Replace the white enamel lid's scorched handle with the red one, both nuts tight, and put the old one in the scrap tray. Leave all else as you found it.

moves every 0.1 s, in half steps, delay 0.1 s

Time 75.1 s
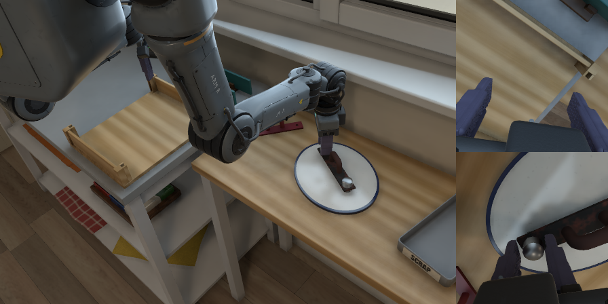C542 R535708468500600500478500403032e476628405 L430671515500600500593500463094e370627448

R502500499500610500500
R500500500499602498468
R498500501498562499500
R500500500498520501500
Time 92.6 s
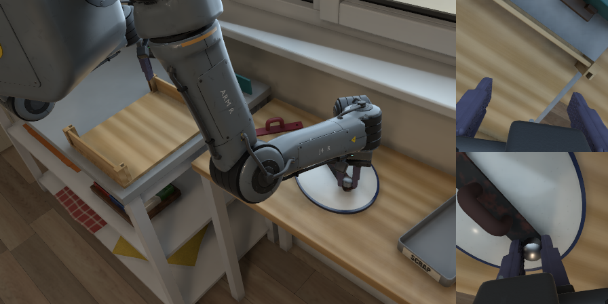C542 R543709436500600501600500497024e492626376 L430671515500600500593500463094e370627448

R502500499499386498500
R502500499499386498500
R499500498500386500500
R499500498500386500500
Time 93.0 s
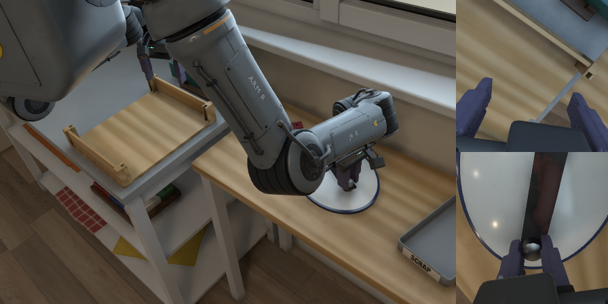C542 R544709436500600500566500575024e508620371 L430671515500600500593500463094e370627448

R499498498500386500500e556466491
R500498500500386500500
R500498500500394500510
R500498500500436500508
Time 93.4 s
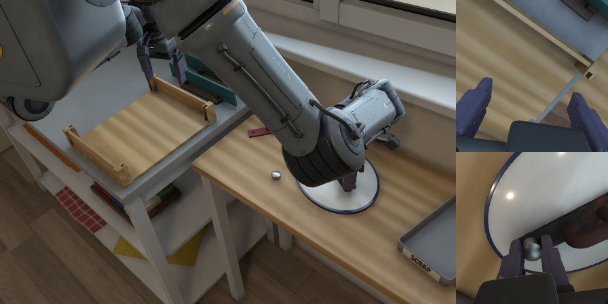C542 R543709436500600500486500599024e520612369 L430671515500600500593500463094e370627448

R500498500500480500500
hold
R500498500500500500500
hold
